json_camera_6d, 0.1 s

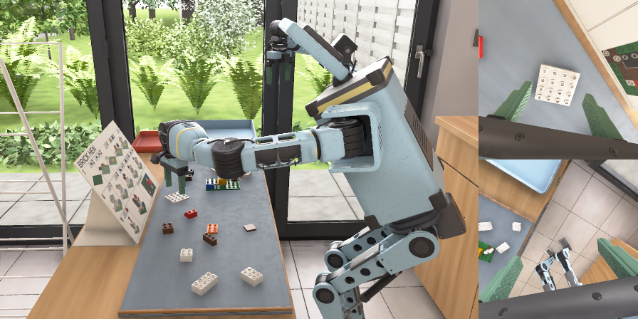R 170 -345 1805, 0 93 36, 70 -26 66, 110. L -227 98 1485, 0 93 37, -66 -28 70, 75. Base. Camera 1446, 0 -93 -36
{"right": {"position": [0.170, -0.345, 1.805], "rotation": [-0.709, -0.253, 0.658, 0.705, -0.259, 0.660], "gripper": 0.110}, "left": {"position": [-0.227, 0.098, 1.485], "rotation": [-0.753, 0.243, -0.612, -0.658, -0.276, 0.700], "gripper": 0.075}, "base": [0.000, 0.000, 0.000]}

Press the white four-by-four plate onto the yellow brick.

{"right": {"position": [0.170, -0.345, 1.805], "rotation": [-0.709, -0.253, 0.658, 0.705, -0.259, 0.660], "gripper": 0.110}, "left": {"position": [-0.227, 0.098, 1.485], "rotation": [-0.754, 0.241, -0.611, -0.657, -0.277, 0.701], "gripper": 0.075}, "base": [0.000, 0.000, 0.000]}
